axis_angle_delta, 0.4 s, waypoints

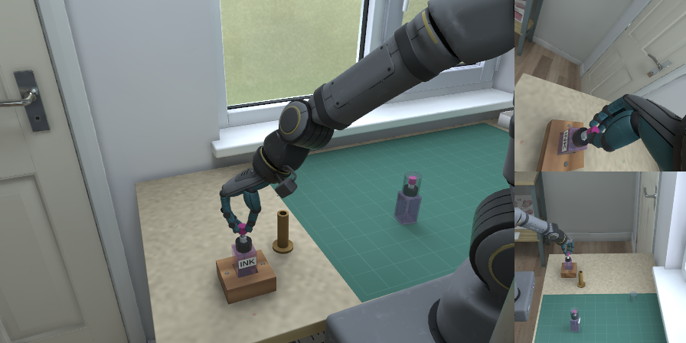R 350 254 132, 0 0 -100, 63 78 -1, 7, tips 13 27 105, 21 46 106, 5 47 106. Base. Camera -165 405 518, 83 -30 -47, -35 -94 -3

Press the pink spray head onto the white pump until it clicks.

position: 0.0 0.0 -0.1; rotation: 0.27 0.01 0.96 0.9; gripper: 0.0; thumb: 0.1 1.7 -0.6; index: -0.2 -0.7 -0.3; middle: 0.0 -0.9 -0.5
base: 0.0 0.0 0.0
